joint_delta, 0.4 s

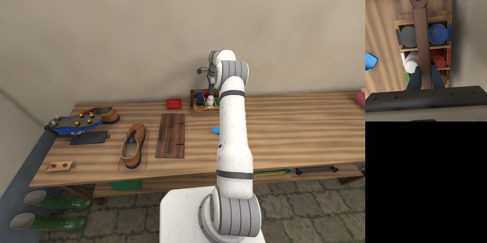R joints 9 58 55 0 67 82, 766 -109 147, 0 -1 -100, 100 -1 0, 21. Torso joints 484. Base. Head -5 50. Camera 0 143 761, 64 -6 -77, -9 -100 0

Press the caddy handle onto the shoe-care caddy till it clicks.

R500515497500489499479 B500500500
